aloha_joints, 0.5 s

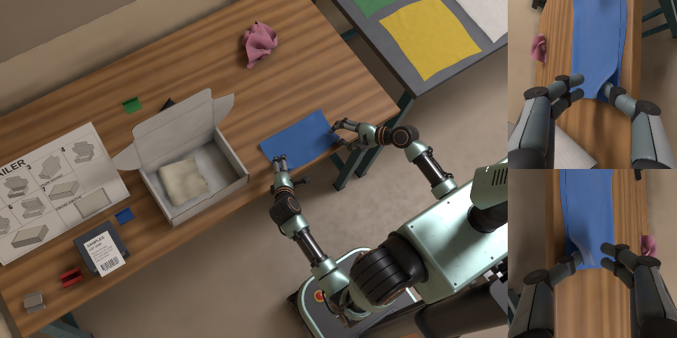R joints -8 -5 99 37 -51 -31, 526 -95 836, 65 51 -56, 65 1 76, 22, tips 0 -20 145, 12 19 146, -12 19 146. L joints -9 -1 100 40 -49 -29, 526 118 836, 67 -49 -56, -64 0 -77, 22, tips 0 20 145, 12 -19 146, -12 -19 147. Torso joints 761. Base. Camera 63 644 2476, 28 -25 -93, -54 -84 6
[-0.149, -0.017, 1.745, 0.694, -0.857, -0.510, 0.17, 0.000, 0.020, 0.145, 0.012, -0.019, 0.146, -0.012, -0.019, 0.147, -0.137, -0.079, 1.735, 0.654, -0.886, -0.542, 0.18, 0.000, -0.020, 0.145, 0.012, 0.019, 0.146, -0.012, 0.019, 0.146, 0.761, 0.000, 0.000, 0.000]

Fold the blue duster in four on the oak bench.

[-0.185, 0.004, 1.874, 0.664, -1.000, -0.383, 0.18, 0.000, 0.020, 0.145, 0.012, -0.019, 0.146, -0.012, -0.019, 0.147, -0.178, -0.076, 1.870, 0.591, -1.024, -0.420, 0.18, 0.000, -0.021, 0.145, 0.012, 0.019, 0.146, -0.012, 0.020, 0.147, 0.761, 0.000, 0.000, 0.000]
